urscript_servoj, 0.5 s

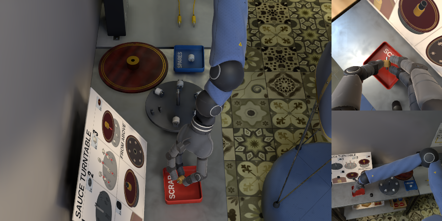R joints 127 -14 -110 97 -45 11 -111, 609 433 60, 24 30 -92, 76 -65 -1, 13, tips 0 -19 176, 15 17 178, -15 16 177. Torso joints 452. Base. Camera 555 1321 1422, 7 -64 -77, -99 -10 -1
servoj([2.2212, -0.2444, -1.9267, 1.7000, -0.7873, 0.1988, -1.9298])
rq_move(233)
set_thumb([0.000, -0.019, 0.176])
set_index([0.015, 0.017, 0.178])
set_middle([-0.015, 0.016, 0.177])
set_torso([0.452])
set_base([0.000, 0.000, 0.0000])

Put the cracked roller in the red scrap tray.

servoj([2.1932, -0.2486, -1.9460, 1.7201, -0.7764, 0.1551, -1.9237])
rq_move(254)
set_thumb([0.000, -0.016, 0.175])
set_index([0.015, 0.013, 0.177])
set_middle([-0.015, 0.015, 0.177])
set_base([0.000, 0.000, -0.0002])
